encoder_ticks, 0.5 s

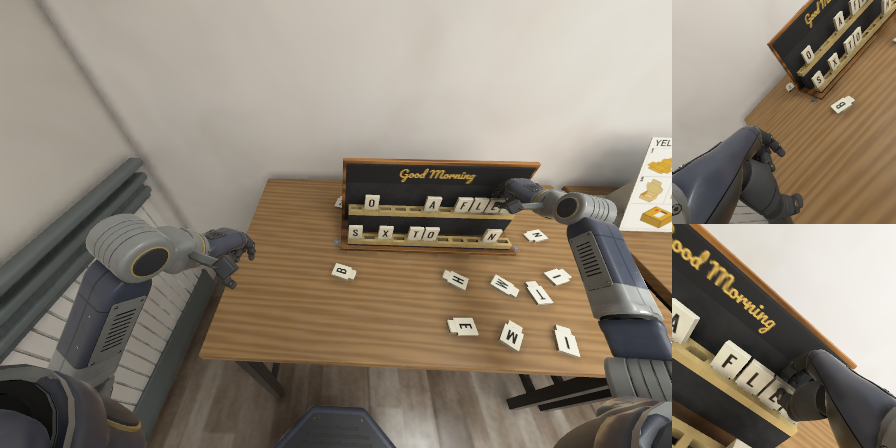R joints 61 59 -58 67 59 -44 -13, 662 -450 945, 38 -1 -92, 92 3 38, 4, tips 18 50 120, 22 69 126, 4 70 126, -10 40 66, -21 39 60. L joints 69 46 -62 131 50 -100 18, 394 220 973, 0 0 -100, -97 26 0, 38, tips 15 -10 124, 15 -83 126, 7 -43 74, -10 -40 66, -21 -39 60. Torso joints 556. Base. Camera 113 3 1418, 69 3 -72, 4 -100 0
2745,2724,1387,2812,2718,1549,1897,4,18,50,120,22,69,126,4,70,126,-10,40,66,-21,39,60,2828,2573,1342,3537,2612,907,2250,38,15,-10,124,15,-83,126,7,-43,74,-10,-40,66,-21,-39,60,556,0,0,2048

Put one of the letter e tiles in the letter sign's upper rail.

2744,2725,1388,2811,2718,1549,1896,6,18,49,120,22,71,126,4,71,126,-10,40,66,-21,40,59,2822,2578,1346,3535,2614,905,2254,38,14,-10,124,15,-83,126,7,-43,74,-10,-41,66,-21,-39,59,556,0,0,2048
